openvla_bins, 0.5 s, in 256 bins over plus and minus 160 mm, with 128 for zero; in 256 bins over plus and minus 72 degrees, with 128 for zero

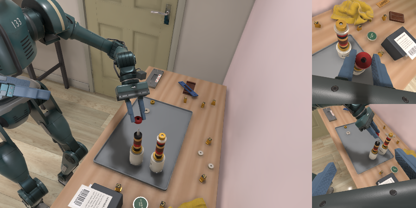R -297 -37 495, 59 12 80, 76 26 -60, 110. L -63 49 724, 22 98 -5, -91 18 -36, 29. Base. Camera 758, 10 -75 -66

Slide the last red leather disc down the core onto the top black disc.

128 128 128 128 128 128 255 130 145 123 128 128 128 53 128 128 128
